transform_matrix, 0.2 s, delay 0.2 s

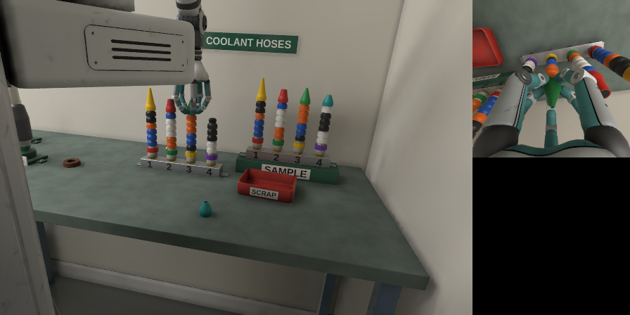R 455 293 1071, 1 0 -100, 51 86 1, 26, tips 0 -20 146, 21 -7 145, 13 18 145, -12 17 146, -19 -5 145. Base. Camera -85 -428 1231, 68 65 -33, 70 -71 6
matrix: -0.861 0.509 0.008 0.455 0.509 0.861 0.004 0.293 -0.005 0.008 -1.000 1.071; gripper: 0.026; thumb: 0.000 -0.020 0.146; index: 0.021 -0.007 0.145; middle: 0.013 0.018 0.145; ring: -0.012 0.017 0.146; little: -0.019 -0.005 0.145
base: 0.000 0.000 0.000

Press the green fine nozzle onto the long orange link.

matrix: -0.861 0.509 0.003 0.455 0.509 0.861 0.000 0.292 -0.002 0.002 -1.000 1.074; gripper: 0.011; thumb: 0.000 0.002 0.132; index: -0.009 0.003 0.125; middle: -0.005 -0.007 0.126; ring: 0.006 -0.009 0.125; little: 0.009 0.003 0.125
